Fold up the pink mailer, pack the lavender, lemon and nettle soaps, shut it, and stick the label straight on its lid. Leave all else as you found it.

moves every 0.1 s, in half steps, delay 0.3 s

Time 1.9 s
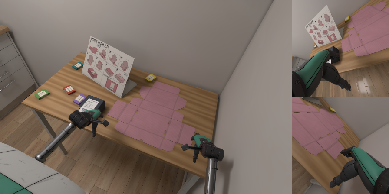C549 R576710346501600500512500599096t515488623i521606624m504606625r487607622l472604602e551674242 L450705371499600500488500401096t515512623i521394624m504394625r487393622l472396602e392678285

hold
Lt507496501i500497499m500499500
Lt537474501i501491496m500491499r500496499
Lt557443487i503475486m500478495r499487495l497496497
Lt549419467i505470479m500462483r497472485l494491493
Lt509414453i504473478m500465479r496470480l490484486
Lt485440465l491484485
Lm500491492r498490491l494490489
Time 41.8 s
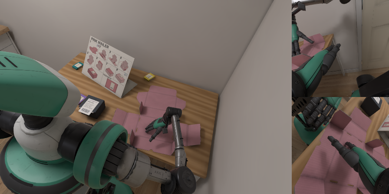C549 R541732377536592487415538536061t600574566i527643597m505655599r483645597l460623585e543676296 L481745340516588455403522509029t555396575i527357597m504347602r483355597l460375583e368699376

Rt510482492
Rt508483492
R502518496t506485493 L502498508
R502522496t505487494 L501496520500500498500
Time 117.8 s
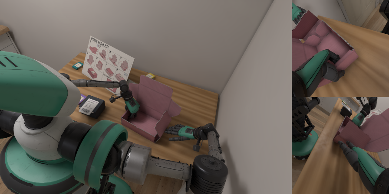C549 R565724362503600498419503559045t573586586i527645595m505647609r483630609l460618590e554634288 L488736412483597515425477563005t514467623i524446624m506448623r490457556l478458551e402664405

Rt470472499i499491504m500488502l505491473
Rt491489497m500489501l504500490
Rt495496499m500493501l502501495
Rm500499500
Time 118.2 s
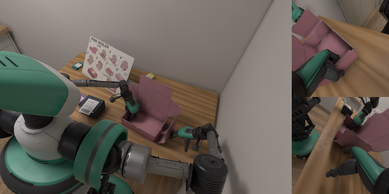C549 R565725362505600496419506559096t523494625i524612622m506612625r490541570l477539567e555634288 L488736413483597515425477563005t514467623i524446624m506448623r490457556l478458551e402664405

Rm500503500
R502500500
R506498496
R513494491500502498500
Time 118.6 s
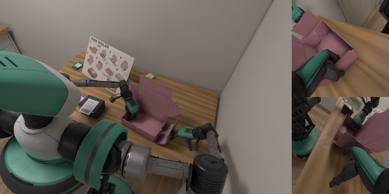C549 R566725362505600496419507559096t516488623i524606624m506604626r490540566l479539560e555634288 L488736413483597515425477563005t514467623i524446624m506448623r490457556l478458551e402664405

R517492483
R517492479500502498500
R517494481
R511496485500502500500e487538473 Lt499481494
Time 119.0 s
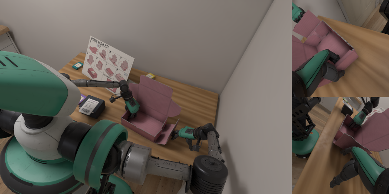C549 R567724361506600496420507560096t515488623i524606624m506606626r490540566l479539559e554636285 L488736413483597515425477563005t514467623i524446624m506448623r490457556l478458551e402664405

R504500492e485554473
R496506502e485564483
R489508511498500502500e486560495
R485508519498498502500e488556505
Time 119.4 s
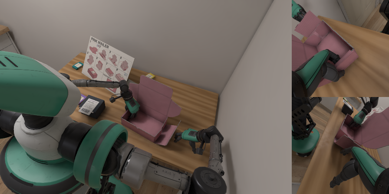C549 R570723356507600496421508561096t515488623i524606624m506606626r490540566l479539559e551645278 L488736412483597515425477563005t514467624i524446624m506448623r490457556l478458551e402664405

R485508525500496502500e489550511
R487504523e491540512
R489504517500498500500e493528510
R493502512
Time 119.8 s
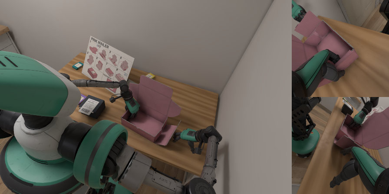C549 R567725359506600495420507560096t515488623i524606624m506606626r490540566l479539559e549657279 L488736412483597515425477563005t514467624i524446624m506448623r490457556l478458551e402664405

hold
Rm500501499
hold
hold
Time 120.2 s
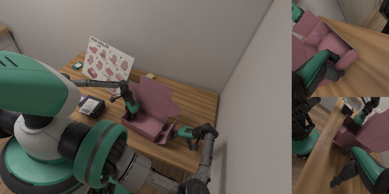C549 R566725362506600496420507559096t515488623i524606624m506605626r490540566l479539559e548660280 L488736412483597515425477563005t514467624i524446624m506448623r490457556l478458551e402664405

R496500508506500506500t500506501i500496501m500497500
R491502516509500513500t500512501i500490501m500491500
R489502519511500515500t500514501i500488501m500488500
R489502521511502515500i500489500m500488500
R487504519511502515500i500490500m500488500
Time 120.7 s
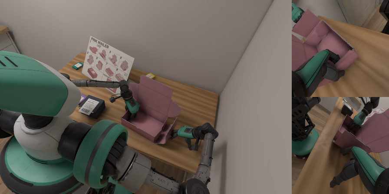C549 R564725363502600499419503559096t515491623i523602625m506602625r490540566l479539559e547662281 L488736412483597515425477563005t514467624i524446624m506448623r490457556l478458551e402664405

R487504519511500517500i500490500m500488500
R487502515509500515500t499502498i500490500m500488500
R485498513509500515500t500508500i500489500m500495500 Lt499480493
R483498513511500515500t500512500i500491500m500495500
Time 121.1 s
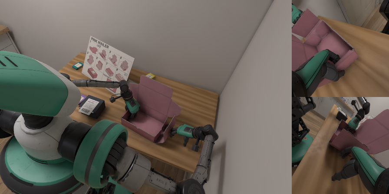C549 R561726367491599507420489559066t515504625i523587626m506584625r490540566l479539559e545668283 L488736412483597515425477563005t514467624i524446624m506448623r490457556l478458551e402664405

R483498513511500515500t500511500
R483498513511500515500t500505500i500499500m500499500
R483498511511500515500t500506499i500495499m500497499r500500499
R483496511509500515500t501517497i499490498m500492498r500500497l500500497
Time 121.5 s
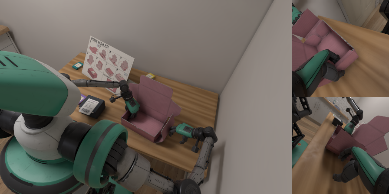C549 R557725371480597515422475558046t515513625i523575626m506573625r490540566l479539559e543672284 L488736412483597515425477563005t514467624i524446624m506448623r490457556l478458551e402664405

R485494511509500513500t502526493i499486496m499489496l501500497
R485494511509500513500t499498501i501504501m500506502r500500501l500500501
R485494511509500513500t499489503i501509502m500512504l500500502
R485492511509500513500m501515504
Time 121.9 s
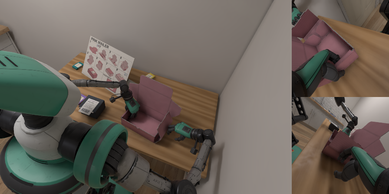C549 R553724373470593522425463555024t516527623i523567624m506565623r490540564l478539558e541676285 L488736412483597515425477563005t514467624i524446624m506448623r490457556l478458551e402664405

R487492509507500512500m501510501
R492498506
R496498504502500504500
R494490506506500506500m500502501
